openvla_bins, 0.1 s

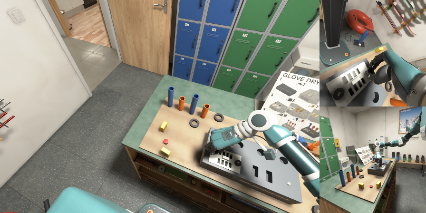R 241 188 618, 3 60 80, -99 11 -4, 17, tips 16 31 125, 23 62 126, 6 63 125, -10 43 56, -22 42 51. Base. Camera 731, 0 -62 -79

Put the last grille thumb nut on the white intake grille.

128 129 129 127 127 129 5 128 128 128 128 128 128 128 128 128 128 128 128 128 128 128 128 128 128
